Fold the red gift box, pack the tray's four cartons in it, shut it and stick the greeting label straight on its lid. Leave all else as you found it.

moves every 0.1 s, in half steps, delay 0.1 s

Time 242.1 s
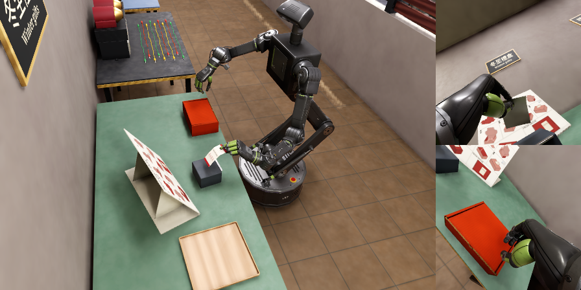C543 R490757635500600499420499439018t515531625i521563626m504564626r488563621l473564610e521743719 L516754513402517504517599500000t515458623i517448625m506455564r490458557l478459551e611781567

R455506532497464501500t500501500i500499500m500499500 L510464552505500540500
R456506533497464501500t500507498i500496499m500498499 L514486572503500539500e481524570
R456506533497464501500t501513496i500493498m500496499 L516498585504500537500e502522565
R455506532497464501500t500495501i500502500m500501500 L518508595505502535500e517522567
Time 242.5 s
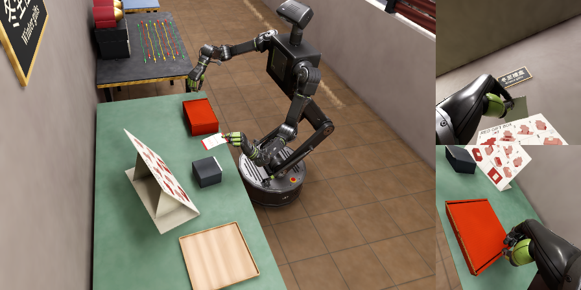C543 R481758641500600498436498423009t515537623i521559625m504562625r488562621l473564610e522743724 L518747522400492504492600503000t515458623i517448625m506454563r490457556l478458551e607784577

R456506530497464501500t500498501i500501501m500500501 L519512600505502535500e521520565
R456508530499464502500t499490503i500505502m500501501 L519512605506500531500e528518560
R459506528499466502500 L519510605505500524500e537514553
R476502518499478502500 L520508603505502516500e544510543
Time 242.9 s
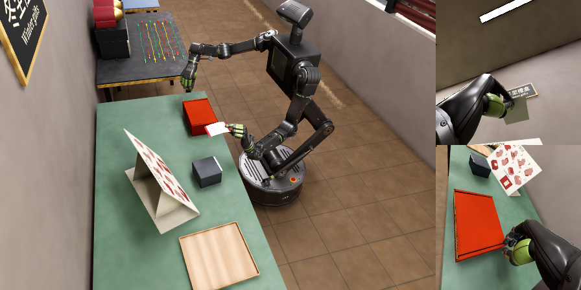C543 R469760648499600497462497408010t515536623i521560625m504561625r488562621l473564610e521740725 L522749547406467503467594507000t515458623i517448625m506454563r490457556l478458551e614789594

L518508602505502512500e549508535
L511506603504502505500e550506526
L499506603504504497500e546502517
L479506598502504488500e535500504
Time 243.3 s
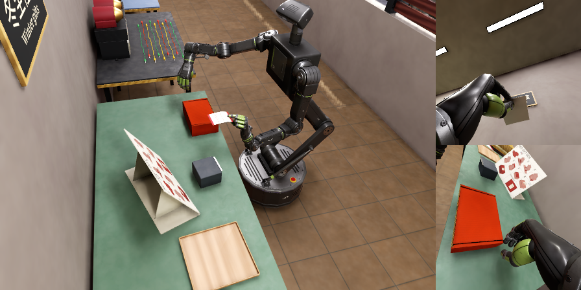C543 R467761650499600497468497405013t515533624i521561625m504561625r488562621l473564610e521740725 L524751566408461503461592510000t515458623i517448625m506454563r490457556l478458551e622791600

L461506593501504482500e516500504
L449504586499506477500
R501498498 L442502582500508472500
L440500578501508466500
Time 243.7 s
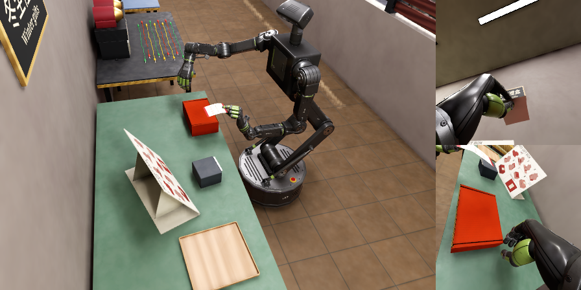C543 R467761650499600497468497405013t515533624i521561625m504561625r488562621l473564610e521740725 L515753589403475506476596513000t515458623i517448625m506454563r490457556l478458551e626791604

L442498575500506463500
L446498571498506462500
L448500567497508464500
L451500562497508464500
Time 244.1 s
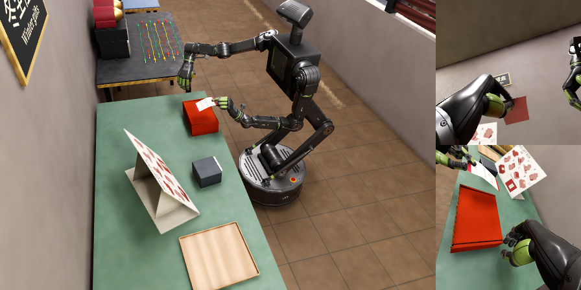C543 R467761649499600497468497405013t515533624i521561625m504561625r488562621l473564610e521740725 L503755603401497510499599514000t515458623i517448625m506454563r490457556l478458551e623790607

L453498559498508462500
L452496556498508462500
L456496553497508464500
L475498532498504478500
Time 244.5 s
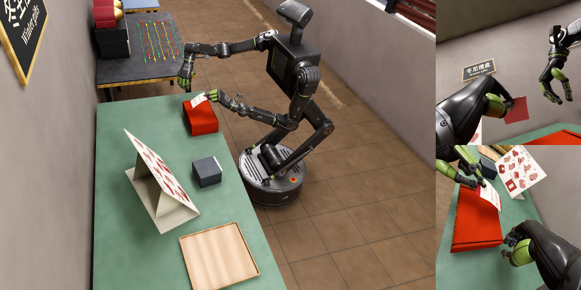C543 R467761650499600497468497405013t515533624i521561625m504561625r488562621l473564610e521740725 L493756617404524515526596512000t515458623i517448625m506454563r490457556l478458551e616790606

L492498509
L501498498501500498500
hold
hold
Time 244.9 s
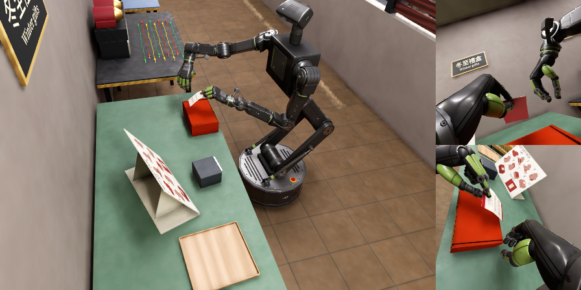C543 R467761650499600497468497405013t515533624i521561625m504561625r488562621l473564610e521740725 L489757621408534517536593511000t515458623i517448625m506454563r490457556l478458551e612789605

hold
hold
L503498495
R505496496 L504498493
hold
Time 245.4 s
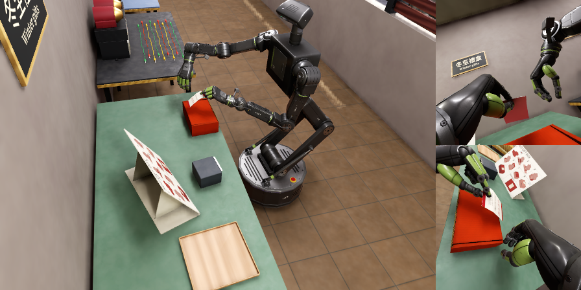C543 R467761650499600497467497406013t515533624i521561625m504561625r488562621l473564610e521740725 L489757621408534517536593511000t515458623i517448625m506454563r490457556l478458551e612789605

hold
R501498498
hold
L503510499
L505542498499494502500
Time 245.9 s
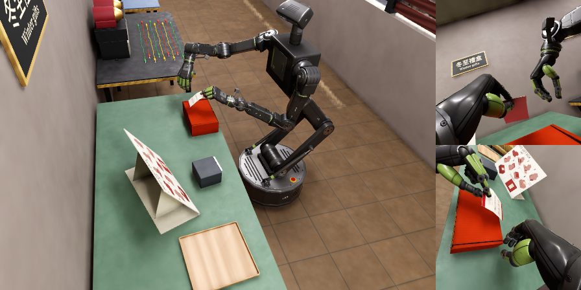C543 R467761649499600497468497405013t515533624i521561625m504561625r488562621l473564610e521740725 L489757621407534517536593511000t515458623i517448625m506454563r490457556l478458551e612789605

L509562500499490502500
L514556503
L519544504
L520538502
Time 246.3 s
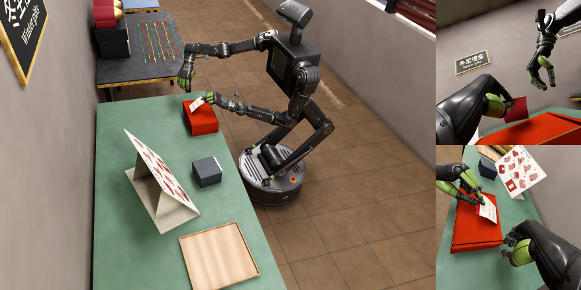C543 R467760649499600497468497405013t515533624i521561625m504561625r488562621l473564610e521740725 L491768621407533513535593512000t515458623i517448625m506454563r490457556l478458551e618790613

L517534503
L514534503
L512528502
L507514499
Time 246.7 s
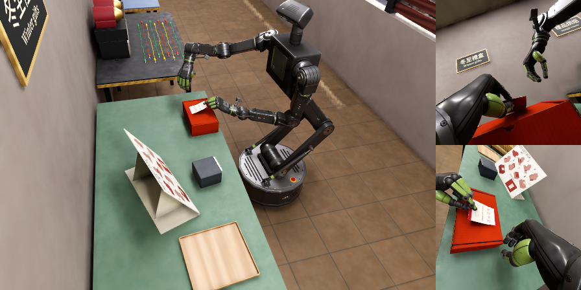C543 R467761649499600497468497405013t515533624i521561625m504561625r488562621l473564610e521740725 L494776622407534513535593512000t515458623i517448625m506454563r490457556l478458551e621790615

hold
hold
hold
R517510457
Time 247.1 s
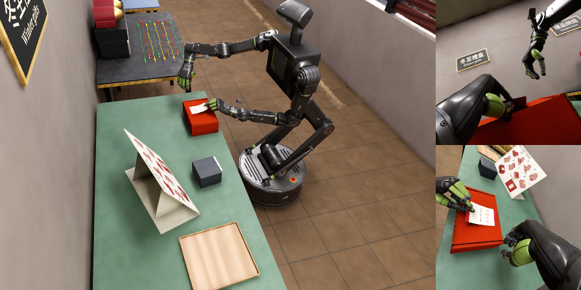C543 R467761649499600497468497405013t515533624i521561625m504561625r488562621l473564610e521740725 L495778622407534513535593512000t515458623i517448625m506454563r490457556l478458551e622790615

R532520415
R539526394
R535526398
R530534414
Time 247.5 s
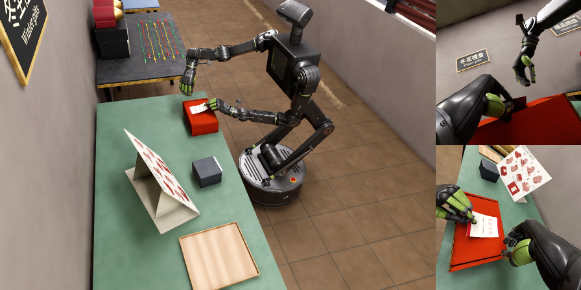C543 R473765632499600497468497405013t515533624i521561625m504561625r488562621l473564610e520743712 L495778622407534513535593512000t515458623i517448625m506454563r490457556l478458550e622790615

R526538434
R517542461
R508540486
R504540497
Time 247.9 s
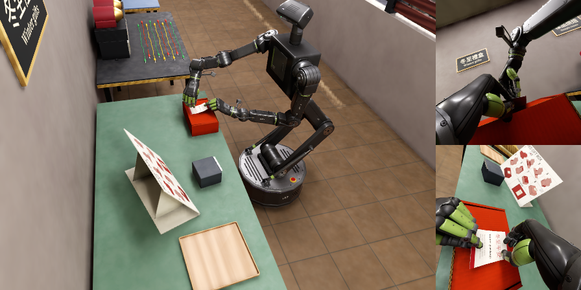C543 R477774620499600497467497405013t515533624i521561625m504561625r488562621l473564610e522747706 L495778622407534513535593512000t515458623i517448625m506454563r490457556l478458550e622790615

R503538499
R502528501
Lt503491497
hold
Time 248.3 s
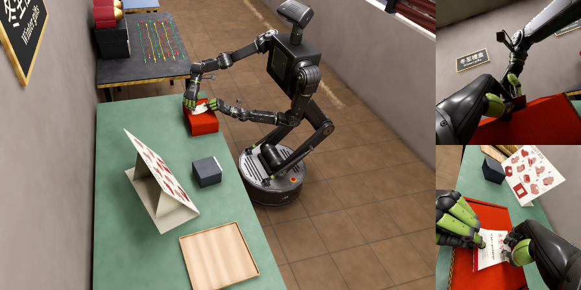C543 R477776620499600495468495406013t514533624i521560625m504561625r488562621l473564610e522748706 L495778622407534513535593512000t514459624i517448625m506454563r490457556l478458550e622790615

Rt501500501
Lt501493498i501507498
L500494500t500498499i500502499e502502492
L500490500t500501500i500499500e500502491
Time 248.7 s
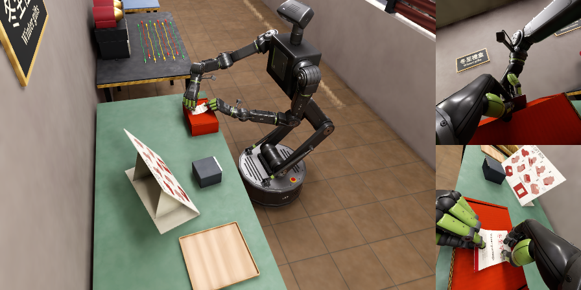C543 R477776620499600496468496405013t514533624i521560625m504561625r488562621l473564610e522748706 L495778622407534513535593512000t515459624i517448625m506454563r490457556l478458550e622790615

Ri500502500 L498488499t500503500i499496500e499500493
Rt502500500 L499490497t501503499i499494500e499500497
L499490497501500498500t501506499i499491500m500502504r500500503l500502503e499500497
Ri501502501 L498490499t502505499m500503505r500501504e499500497
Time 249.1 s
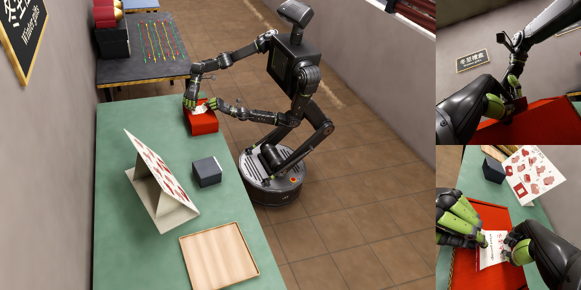C543 R477777620499600496468496405013t515533624i521560625m504561625r488562621l473564610e522748706 L495776622407534513535593512003t514467624i516444625m506455563r490457556l478458551e621790613

Rt502500501 Lt501503500i499495501m500501505r500502507l501502506e499500497
Rt501503500i500501500 Lt502501500m500500503r500501504l501501503
Rt501508498i499498499m500498499 L501498498t503499500m500500502r500499503
Lm500500502r500500502l500500502
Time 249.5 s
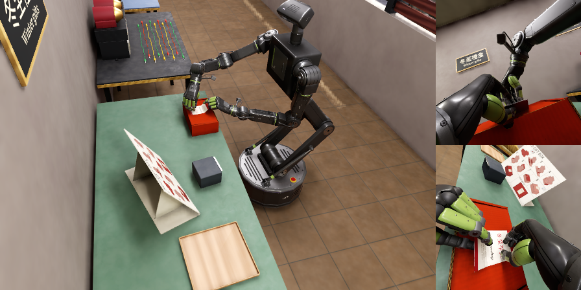C543 R477777620499600496468496405013t515533624i521560625m504561625r488562621l473564610e522748706 L494775622407534513536593512011t513473624i515437626m506457568r490459562l479461556e621790613

Rm500499500 Lt503497500m500500502l500500503
R503526499 Lm500500502r500500502l500500502
L501500498t503496500m500500502r500500502l500500502
L512498500t503496499m500500502r500501501
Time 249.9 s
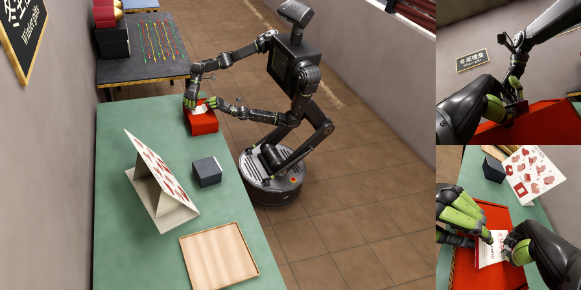C543 R477777620499600496468496405009t515535623i520558624m504559624r488562621l473564610e522748706 L495775622407534513536593512010t514472625i515437626m507457571r490459565l478461559e621790613

L525496500t503496499m500500502r500501501
L532492500m500500502l501500500e531502497
L536490502t504493499m500499502e534502496
R500524504502500501500 L539488504t505492498e536500497
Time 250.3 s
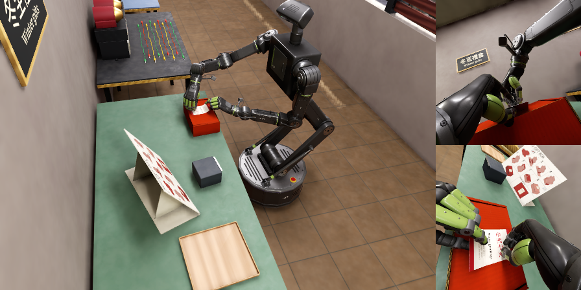C543 R477777619499600496468496405004t519538623i520556623m504557624r488562621l473564610e522748706 L498775622407535513536593512012t514475625i515437626m507457573r490460566l479461560e626790612

L539488504502500501500t505491498e537498500
L525496500t500498500e523498499
Lt497502501e505500498
Rt497499500
